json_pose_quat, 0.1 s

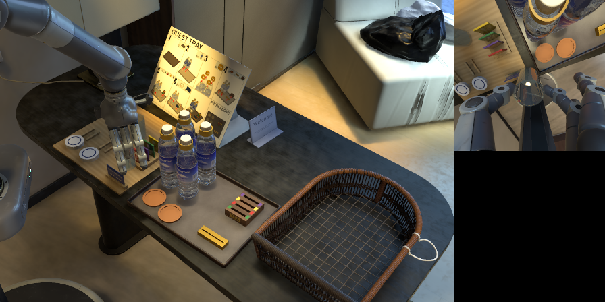R 415 201 961, 1 -1 -100, 23 -97 1, 52, tips 0 -39 176, 30 94 176, 0 36 178, -30 99 175. Base. Camera 486 -960 1934, 15 74 -66, 98 -18 2
{"arm": {"position": [0.415, 0.201, 0.961], "rotation": [0.003, 0.993, 0.115, 0.002], "gripper": 0.052, "thumb": [0.000, -0.039, 0.176], "index": [0.030, 0.094, 0.176], "middle": [0.000, 0.036, 0.178], "ring": [-0.030, 0.099, 0.175]}, "base": [0.000, 0.000, 0.000]}

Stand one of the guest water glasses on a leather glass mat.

{"arm": {"position": [0.446, 0.153, 0.942], "rotation": [0.008, 0.995, 0.103, 0.000], "gripper": 0.037, "thumb": [0.000, -0.030, 0.174], "index": [0.030, 0.095, 0.176], "middle": [0.000, 0.023, 0.175]}}
